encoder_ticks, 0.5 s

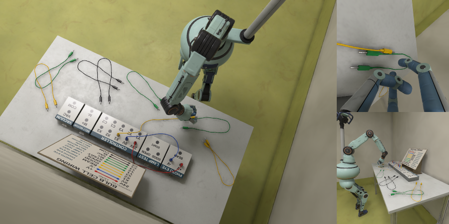R joints 25 40 103 40 60 -152, 410 -65 60, -8 60 -79, -9 79 61, 33, tips 0 28 102, 19 11 147, -20 11 147. Torso joints 269. Base. Camera 881 -323 1531, -31 8 -95, -9 99 11
2334,2501,3217,2505,2734,314,33,0,28,102,19,11,147,-20,11,147,269,0,0,2048

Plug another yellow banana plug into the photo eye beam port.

2333,2526,3204,2506,2733,304,33,0,29,102,19,11,147,-20,12,147,269,0,0,2048
